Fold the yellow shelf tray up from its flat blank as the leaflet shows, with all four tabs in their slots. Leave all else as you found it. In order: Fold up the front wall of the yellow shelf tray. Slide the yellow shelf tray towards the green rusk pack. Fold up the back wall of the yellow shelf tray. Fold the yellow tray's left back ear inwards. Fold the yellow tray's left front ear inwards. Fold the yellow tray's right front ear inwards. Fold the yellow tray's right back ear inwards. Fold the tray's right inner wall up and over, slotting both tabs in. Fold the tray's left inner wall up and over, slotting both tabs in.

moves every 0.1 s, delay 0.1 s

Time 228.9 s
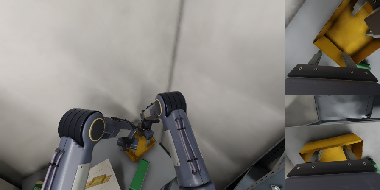C539 R505702372490599493557499418069e527582331 L480694350484598512596518481070e471574300

L497503498508508516500
L497503497506512515500
L497502497502515513500
L496502496498516511500
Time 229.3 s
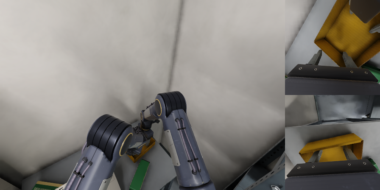C539 R505702372490599493557499418069e527582331 L479695350467591526587540472070e486576294

L496501496496514509500
L498500497496510507500
L498498497502502506500
L499496496508498508500
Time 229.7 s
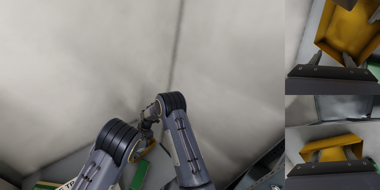C539 R505702372490599492556499417069e527582331 L479695349462588528579546460070e489577292

L501495498508501510500
L502496500502507510500
L501500501495509504500
L499504500490507499500
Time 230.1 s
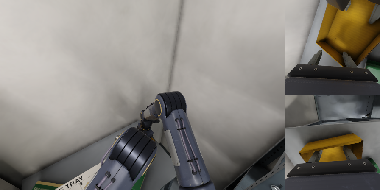C539 R505702372490599493556500417069e527582331 L479694349454581536572558461070e497580288

L498509499490504496500
L498512498492503496500
L498513498
hold
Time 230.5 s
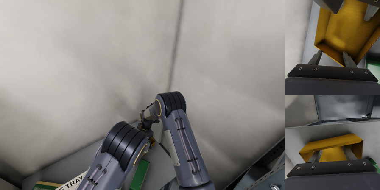C539 R505702372490599493556500417069e526582331 L480695350459586531572551453071e491579293

hold
L498501500493498494500
R501506497 L500491503491497490500
R500495498498500500500 L506484507489501485500
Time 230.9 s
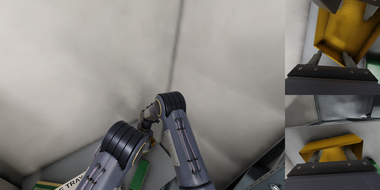C539 R505702372490599493556500417069e527582331 L479694350461588527574548452070e484576295

R500480498498501500500 L513481509490505482500
R501463500 L511476506491506481500
R502453500499500501540e506473485 L506472502492507482540
R504453502499497501500 L500472499493508483500
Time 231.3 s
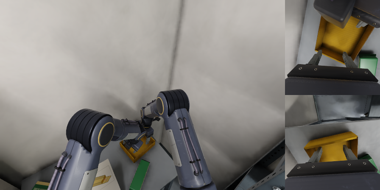C540 R505691371490599491555498417070e529573325 L484685352485598515579521442070e461569298

R505456504500495501500 L498475498495509484500
R506461505500496501500 L496474496498508485500
R505469504499498501500 L496473495500506488500
R504477503 L496477496501504493500
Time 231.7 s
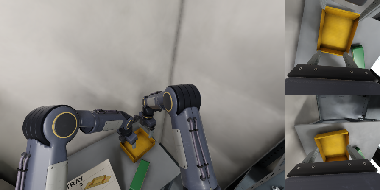C540 R508674373488599490559499420109e534566320 L483675352508599510574501432088e442565296

R502485501499500501500 L498486497501501497500
R501493500 L500493498501500499500
L500498499
R500500499
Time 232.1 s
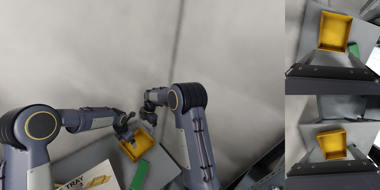C540 R508669374487599489560498420110e535565320 L482669351513599511572498431110e439563294

hold
hold
hold
hold
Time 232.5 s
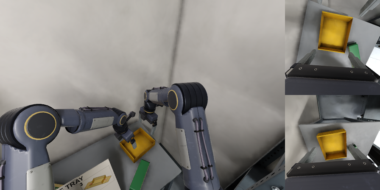C540 R508669374487599489560498420110e535565320 L482669351513599511572498431110e439563294

hold
hold
hold
hold
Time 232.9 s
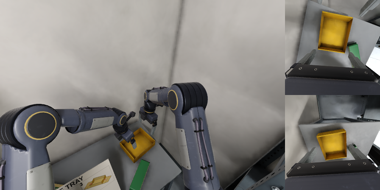C540 R508669374487599489560498420110e535565320 L482669351513599511572498431110e439563294

done
